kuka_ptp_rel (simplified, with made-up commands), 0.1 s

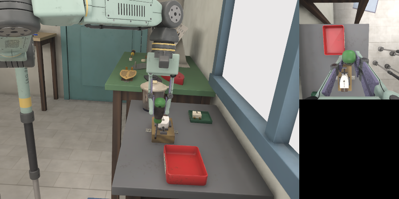R joints 50 112 -85 107 -76 94 130, 702 15 859, 6 -18 -98, -95 -31 0, 29. Torso joints 545. Base. Camera 879 -623 1123, -29 89 -35, 94 33 6

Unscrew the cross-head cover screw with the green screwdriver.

PTP_REL {A1 -0.61, A2 -0.37, A3 0.89, A4 -0.15, A5 1.72, A6 -0.39, A7 0.98}
GRIP(24.4)
